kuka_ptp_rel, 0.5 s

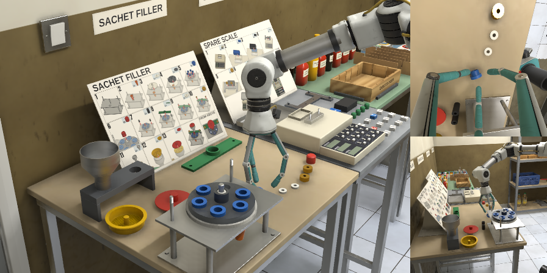R joints 99 77 -123 81 -76 70 58, 442 -495 46, -8 12 -99, -51 84 15, 48, tips 0 -30 199, 27 16 200, -26 15 200. Torso joints 427. Base. Camera 371 715 776, 16 -88 -44, -98 -18 -1

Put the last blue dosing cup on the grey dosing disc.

PTP_REL {A1 0.80, A2 0.82, A3 1.37, A4 5.50, A5 -7.18, A6 -0.13, A7 -11.68}
GRIP(47.8)
